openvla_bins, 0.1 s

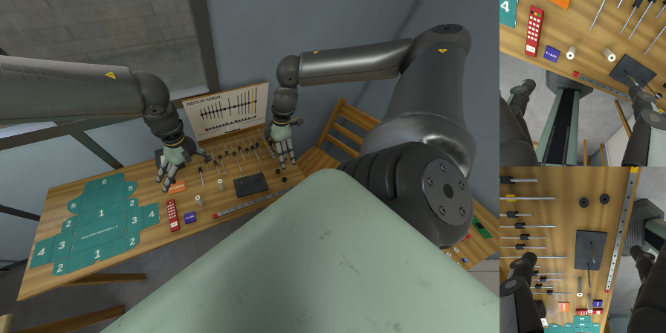R 106 -76 696, 0 55 84, 43 75 -49, 122, tips 0 -71 145, 23 101 131, 0 69 147, -23 101 131. L -204 9 578, 0 54 84, 75 -55 36, 122, tips 0 71 145, 23 -102 129, 0 -69 147, -23 -102 129. Base. Camera 759, 0 -54 -84

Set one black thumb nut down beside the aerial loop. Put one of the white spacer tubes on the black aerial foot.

131 133 138 128 121 117 211 128 130 128 128 128 128 128 125 128 128 128 128 126 141 141 127 121 117 211 128 126 128 128 128 128 128 131 128 128 128 128 128 128 128
